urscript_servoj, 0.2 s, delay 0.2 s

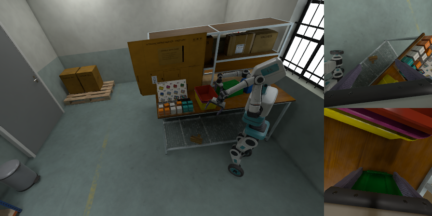R joints 102 34 -110 68 103 -84 -25, 572 -273 960, -3 -4 -100, 83 -57 0, 115. L joints 169 -21 144 122 45 52 46, 407 340 1139, 34 0 -94, 92 23 33, 128. Torso joints 387. Base. Camera 15 1507 2202, 53 -55 -64, -77 -63 -9
servoj([1.7724, 0.5904, -1.9220, 1.1782, 1.7942, -1.4654, -0.4278]) # right
rq_move(25) # right
servoj([2.9442, -0.3632, 2.5069, 2.1208, 0.7795, 0.8993, 0.8057]) # left
rq_move(0) # left
set_torso([0.387])
set_base([0.000, 0.000, 0.0000])

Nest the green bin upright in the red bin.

servoj([1.7101, 0.6172, -1.9245, 1.2026, 1.7615, -1.4064, -0.4236]) # right
set_base([0.000, 0.000, -0.0002])
